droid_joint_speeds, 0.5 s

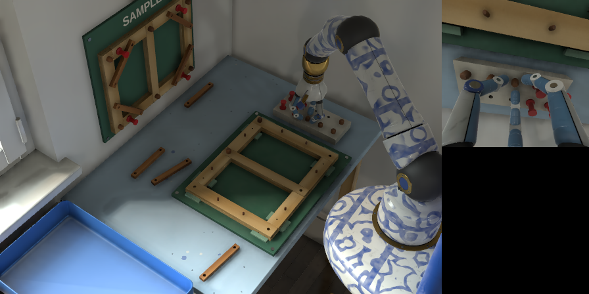R joints 27 55 -13 85 16 42 -26, 497 -308 32, 0 0 -100, 94 -34 0, 27, tips 0 -21 146, 19 10 147, -19 11 147. Torso joints 549. Base. Camera -116 966 1352, 41 -55 -72, -80 -59 0

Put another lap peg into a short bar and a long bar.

[0.00, 0.01, 0.00, -0.01, 0.00, -0.01, 0.00, 1.00, 0.000, 0.017, 0.000, -0.013, -0.008, 0.000, 0.015, -0.009, 0.000, 0.000, 0.000, 0.000, 0.000]
